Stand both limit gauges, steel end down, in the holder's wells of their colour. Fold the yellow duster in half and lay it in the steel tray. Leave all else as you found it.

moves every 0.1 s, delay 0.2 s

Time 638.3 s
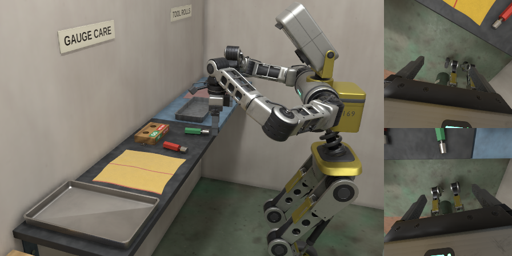C523 R540634632500600500511500599110e565609693 L518628542500600500511500599110e561603493

hold
B500500503
B500500510
B500500520
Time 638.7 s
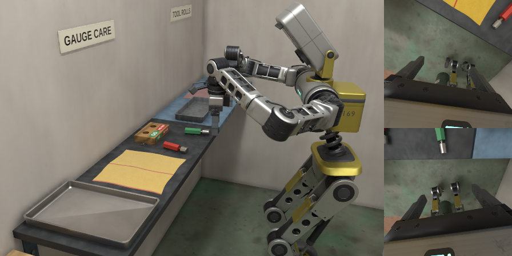C523 R540634632500600500511500599110e565609693 L518628542500600500511500599110e562603493

R500500499 L500500499 B500500529
B500500539
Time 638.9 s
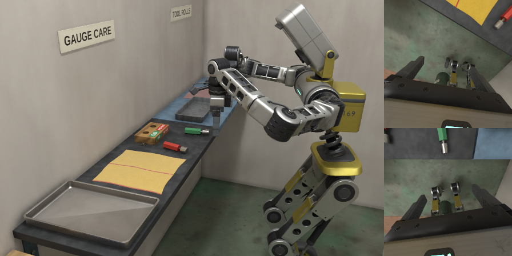C523 R539634628500600500507500600110e562609691 L520628537500600500507500600110e565603491

B500500547
B500500555
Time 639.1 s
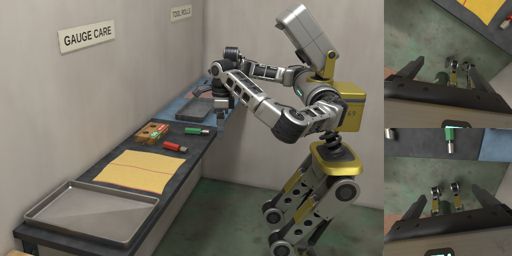C523 R537634623500600500503500600110e557609686 L523628532500600500502500600110e571603487

R500500499 L501500499 B500500562
B500500568
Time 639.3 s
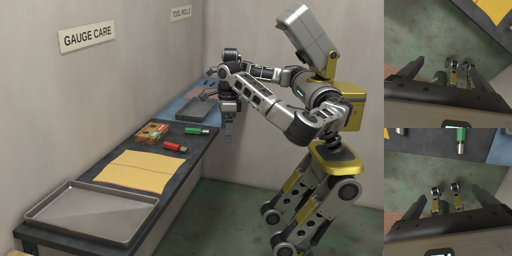C523 R535634613500600500492500600110e550609679 L531628520500600500492500600110e580603482

B500500572
B500500576
